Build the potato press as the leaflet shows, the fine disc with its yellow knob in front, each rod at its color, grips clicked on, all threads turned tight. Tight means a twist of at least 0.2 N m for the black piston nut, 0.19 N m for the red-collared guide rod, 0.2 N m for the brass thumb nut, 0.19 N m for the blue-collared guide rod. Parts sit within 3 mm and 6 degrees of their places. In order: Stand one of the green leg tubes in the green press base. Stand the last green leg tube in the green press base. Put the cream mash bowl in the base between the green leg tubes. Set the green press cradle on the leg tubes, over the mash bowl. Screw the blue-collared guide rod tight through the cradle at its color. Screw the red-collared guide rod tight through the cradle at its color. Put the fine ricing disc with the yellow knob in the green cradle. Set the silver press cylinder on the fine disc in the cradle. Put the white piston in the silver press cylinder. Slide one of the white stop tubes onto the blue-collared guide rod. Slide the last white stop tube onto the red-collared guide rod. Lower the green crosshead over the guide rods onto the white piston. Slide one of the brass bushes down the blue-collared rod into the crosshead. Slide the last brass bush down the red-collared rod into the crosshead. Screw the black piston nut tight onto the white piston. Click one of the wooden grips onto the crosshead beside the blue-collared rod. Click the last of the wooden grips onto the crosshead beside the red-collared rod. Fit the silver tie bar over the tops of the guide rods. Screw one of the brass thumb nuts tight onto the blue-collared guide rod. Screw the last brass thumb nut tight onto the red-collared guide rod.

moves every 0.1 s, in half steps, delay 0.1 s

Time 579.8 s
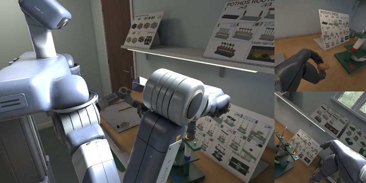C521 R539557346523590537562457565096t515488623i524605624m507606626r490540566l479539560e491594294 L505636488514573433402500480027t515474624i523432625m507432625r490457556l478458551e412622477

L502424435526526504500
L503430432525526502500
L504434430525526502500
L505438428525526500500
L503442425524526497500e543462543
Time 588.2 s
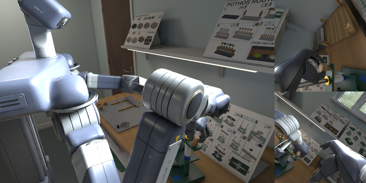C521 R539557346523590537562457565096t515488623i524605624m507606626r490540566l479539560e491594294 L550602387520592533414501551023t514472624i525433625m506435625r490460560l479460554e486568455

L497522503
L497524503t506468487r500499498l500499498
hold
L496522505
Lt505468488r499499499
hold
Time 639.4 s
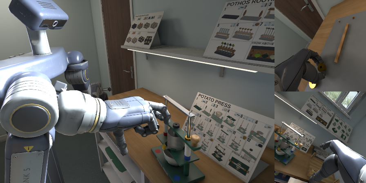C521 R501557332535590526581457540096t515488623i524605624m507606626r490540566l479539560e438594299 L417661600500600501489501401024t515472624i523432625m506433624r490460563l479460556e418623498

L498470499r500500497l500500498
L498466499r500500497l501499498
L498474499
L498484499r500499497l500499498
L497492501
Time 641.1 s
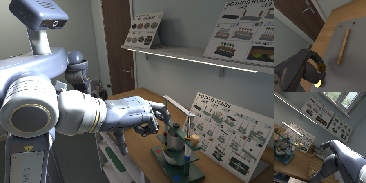C521 R501557332535590526581457540096t515488623i524605624m507606626r490540566l479539560e438594299 L417653600500600501489501401024t515472624i524433625m506434625r490457556l478458551e418622499

L514484490e496504494
L533478477500504500500
L550474462500506500500
L567472448500506500500
L578472441500508500500
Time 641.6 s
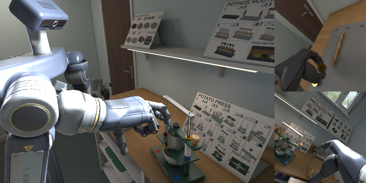C521 R501557332535590526581457540096t515488623i524605624m507606626r490540566l479539560e438594299 L426648593500600501486501401024t515472624i524433625m506434625r490457556l478458551e419625494

L581472438498508499500
L579474438498508499500
L577474437500510500500
L578472435500510500500
L578472435498510499500
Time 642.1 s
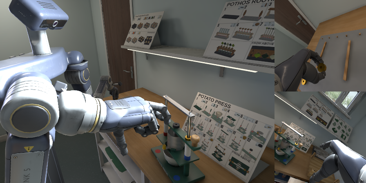C521 R501557332535590526581457540096t515488623i524605624m507606626r490540566l479539560e438594299 L449641576500600502478501403024t515472624i524433625m506434625r490457556l478458551e422628485

L576472434498510499500
L575472432500510500500
L575472432500510500500
L573470431498510499500
L571468431498510499500
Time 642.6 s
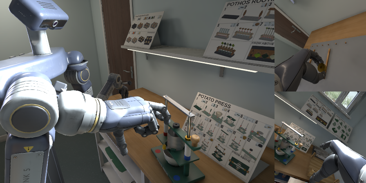C521 R501557332535590526581457540096t515488623i524605624m507606626r490540566l479539560e438594299 L471633557500600502469501405024t515472624i524433625m506434625r490457556l478458551e424628482

L571468431500510500500
L570468428500510500500
L569468426498510499500e523490520
L568466428498508499500
L565466429500508500500
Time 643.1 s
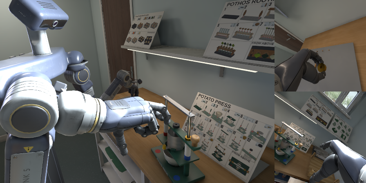C521 R501557332535590527581457540096t515488623i524605624m507606626r490540566l479539560e438594299 L489625538500600502461501408024t515472624i524433625m506434625r490457556l478458551e429627485

L565466424500510500500
L563464424500510500500
L561464423498510499500
L559464423498510499500
L559464423500508500500
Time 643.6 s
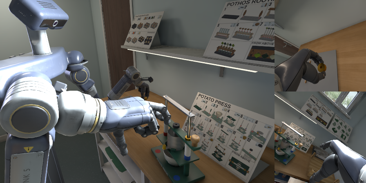C521 R501557332535590527581457540096t515488623i524605624m507606626r490540566l479539560e438594299 L509615515500600502452501412024t515472624i524433625m506434625r490457556l478458551e445620489

L553464427500508500500e565474481
L547466433500506500500e563482443
L545466433500506500500e561482417
L546464425500508500500e556476411
L548462417500508500500t502491498i499506498m500504498e553470416
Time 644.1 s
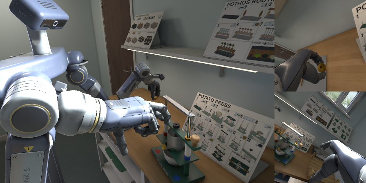C521 R501557332535590526581457540096t515488623i524605624m507606626r490540566l479539560e438594299 L522606497499600502447502415024t515472624i524433625m506434625r490457556l478458551e460615478

L549460415500508500500e548464423
L546460416501508498500e542460430
L543458415501508498500e536456436
L541458414500506500500e532452441
L539458412500506500500e528448435
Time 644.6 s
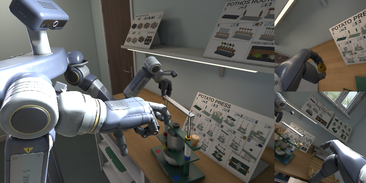C521 R501557331535590527581457540096t515488623i524605624m507606626r490540566l479539560e438594299 L537594470499600503440502420024t516473624i523433625m506434624r490457556l478458551e474602454

L536460411501506498500e517448421
L532460409501506498500e507444414
L528460408500506500500e500438411
L524460407501506498500e495434414
L520462406501506498500e492434428
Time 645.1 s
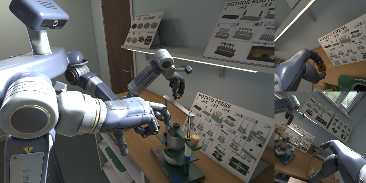C521 R501557331535590527581457540096t515488623i524605624m507606626r490540566l479539560e438594299 L547583444499600503436502423024t516473624i523433625m506434624r490457556l478458551e476586431

L515464404498506499500e494436448
L508466404498506499500e496438461
L505470403501506498500t500491498
L496474402501506498500
L487478403
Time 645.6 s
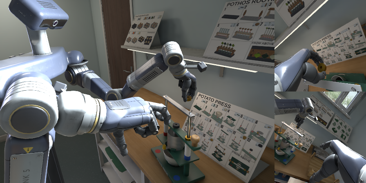C521 R501557331535590527581457540096t515488623i524605624m507606626r490540566l479539560e438594299 L551575416500600504432503427024t515473624i523433625m506434624r490457556l478458551e474569419

L483484417498504499500
L481494437498504499500
L483504461
L490514484500502500500
L495516496
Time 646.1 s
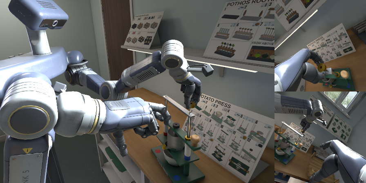C521 R501557331535590527581457540096t515488623i524605624m507606626r490540566l479539560e438594299 L547573398500600503430502429024t515473624i523434625m506434624r490457556l478458551e471562414

hold
L497500503498500499500
L495498503
hold
L496500505
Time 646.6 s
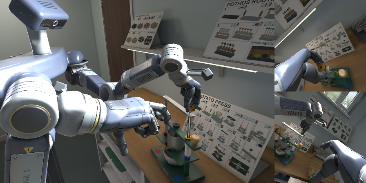C521 R501557331535590527581457540096t515488623i524605624m507606626r490540566l479539560e438594299 L547575397500600503430502429024t515473624i523434625m506434624r490457556l478458551e470563414

L496502505498500499500
L496506507497500501500
L494506506497500501500
L494506504
L495506503498500499500
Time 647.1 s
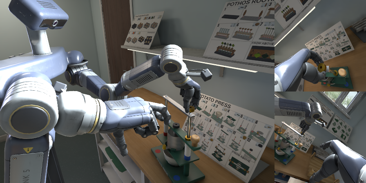C521 R501557331535590527581457540096t515488623i524605624m507606626r490540566l479539560e438594299 L547577398499600502430501429024t515473624i523434625m506434624r490457556l478458551e470565414

L497506503
L497504503
L497502503
L495500503
Lt499490498
hold
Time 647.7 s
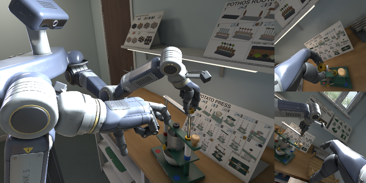C521 R501557331535590527581457540096t515488623i524605624m507606626r490540566l479539560e438594299 L547578398500600501430500429024t515472624i523433625m506434624r490457556l478458551e470567414

hold
L497500503500540500500
L497502503499578502500
L495502503500596500500
L497502503500608500500
L497502503500616500500e505530518
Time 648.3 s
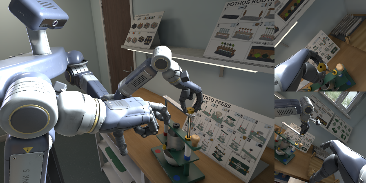C521 R501557332535590527581457540096t515488623i524605624m507606626r490540566l479539560e438594299 L547578398500600501400500491024t514472624i523433625m506434624r490457556l478458551e468580417

L497502503500618500500
L497502503500618500500
L497502503498616499500
L497502501497616501500
L497500501499614502500
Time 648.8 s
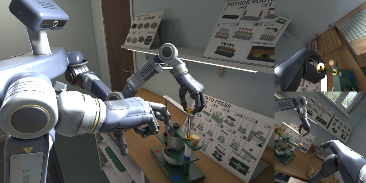C521 R501557331535590527581457540096t515488623i524605624m507606626r490540566l479539560e438594299 L547578398501600501447499585024t514472624i523433625m506434624r490457556l478458551e477575426

L497500501498570499500t501495499i500503500m500502500
L495500503498480499500t500499500i500501500m500501500e491512489
L495500503497412501500t500501500i500498500m500498500
L494500500497388501500t500502500i500497500m500497500
L495498503500384500500t501503500i500496500m500496500e454538460
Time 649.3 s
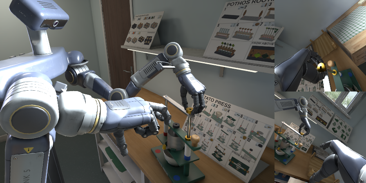C521 R501557331535590527581457540096t515488623i524605624m507606626r490540566l479539560e438594299 L547579398500600500429500571028t513474624i524431625m506431625r490457556l478458551e474579424

L497498503500382500500t501503500m500497500
L499498504500382500500t502499500i500500501m500499500r500503510l501503509
L499496502500382500500t502493499i500503500m500502500l501503508
L497494501501384498500t501488498i500506499m500505499r500502505l501501504
L497494501503392499500t500499500i500504499m500504500r500500503l500500502
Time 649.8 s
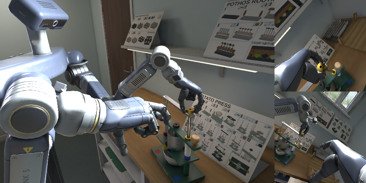C521 R501557331535590527581457540096t515488623i524605624m507606626r490540566l479539560e438594299 L546579398499600499405498469026t515472624i524431625m506431625r490460564l479461558e467577415

L497494501503408499500i500502499m500499500
L499496504501476498500t503496499i499503499m500499500r500500501l500500501
L499500504501554498500t503490497i499504499m500502499r500500497l501499498
L496500505500594500500t502488497i499504499m500504499
L496500505500608500500r500500497l501499497
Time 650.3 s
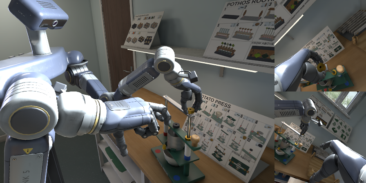C521 R501557331535590527581457540096t515488623i524605624m507606626r490540566l479539560e438594299 L546579398499600500405499470025t516471624i523431625m506431624r490460563l479460557e468578416

L499500504500614500500t499491498i500506499r500500497
L501500504498616499500l500500498e520504523
L501500503498616499500r500500497l500500498
L499500502498616499500i499505499l500500498
L499500502498614499500r500499497l500499498
